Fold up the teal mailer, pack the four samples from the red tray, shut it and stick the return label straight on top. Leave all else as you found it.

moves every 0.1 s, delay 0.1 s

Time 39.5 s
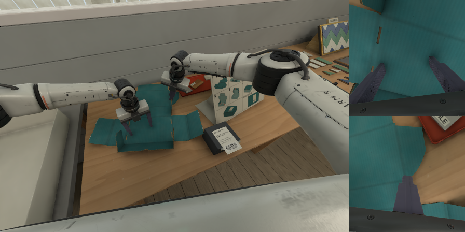C552 R492614373485596526594522474000e560532312 L453630331500600500588500548098e400537285 E492552

hold
R499505504498500500500 L499503502
hold
R500500500
hold
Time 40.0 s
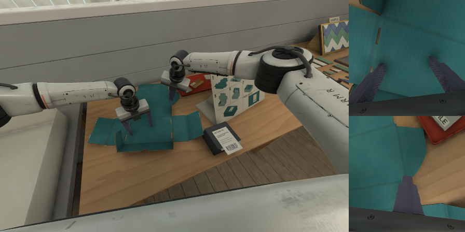C552 R492616375485596524594521473000e557533311 L453630331500600500588500548098e400536284 E492552

L498505498500500501500
L497510496499500502500
R500502498 L496513495498501503500
R501503495499501500500 L495515494
R501499490499501499500 L495516494
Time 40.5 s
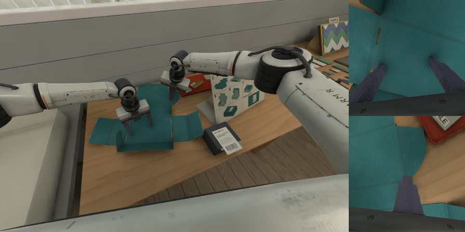C552 R492616374485596524594521473000e558533312 L453630331499600501588500548098e400537285 E492552

R500494483500500499500
R500491476500500499500
R501491474500500499500
R501494471500500499500
R501499468
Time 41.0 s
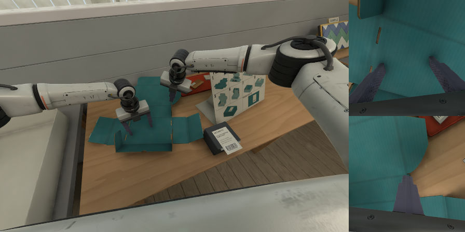C552 R493610365486595528594521473000e566526311 L453630330500600500589500546098e399537285 E492552

R501505467499499499500
R502511467499499498500
R502518469
R503524473497500497500
R504528478497500497500
